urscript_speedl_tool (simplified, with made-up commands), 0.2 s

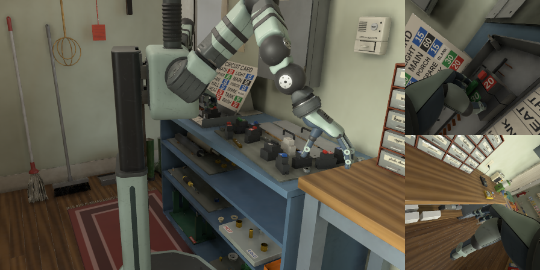R 290 319 751, 0 100 0, 88 0 -48, 81, tips 13 -10 103, 18 89 104, 3 90 105, -11 90 102. L 49 506 1859, 1 100 0, -90 1 -44, 25, tips 11 -12 104, 13 -62 105, 5 -38 52, -9 -36 47. Base. Camera 566, 0 33 94, 100 -1 0

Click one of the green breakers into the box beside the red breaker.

right: speedl(in_tool([0.000, 0.000, 0.000, 0.00, 0.00, 0.00]), a=5)
right: rq_move(0)
right: set_thumb([0.000, 0.000, 0.000])
right: set_index([0.000, 0.000, 0.000])
right: set_middle([0.000, 0.000, 0.000])
right: set_ring([0.000, 0.000, 0.000])
left: speedl(in_tool([0.000, 0.000, 0.006, 0.02, 0.00, 0.01]), a=5)
left: rq_move(223)
left: set_thumb([0.000, 0.000, 0.000])
left: set_index([0.000, 0.000, 0.000])
left: set_middle([0.000, 0.000, 0.000])
left: set_ring([0.000, 0.000, 0.000])
set_base([0.000, 0.000, 0.00])
